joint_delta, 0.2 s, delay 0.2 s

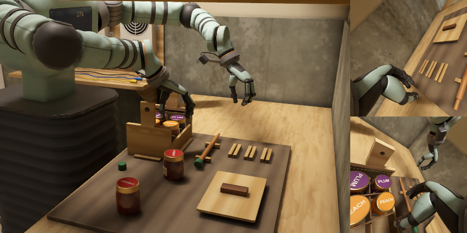R joints 82 41 -84 115 64 -69 82, 431 12 924, 0 -1 -100, 76 65 -1, 59, tips 13 4 105, 20 75 106, 6 75 106. L joints 74 58 -73 98 73 -63 69, 575 171 942, 0 0 -100, -97 26 0, 18, tips 12 -23 105, 20 -54 106, 6 -54 105. Torso joints 269. Base. Camera 858 -893 1272, -40 85 -33, 90 43 0

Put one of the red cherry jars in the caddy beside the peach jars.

R492644501524521569400499t500500500i500500500m500500500 L499499500500498501500499t500500499i500500499m500500500 T501 B500500500
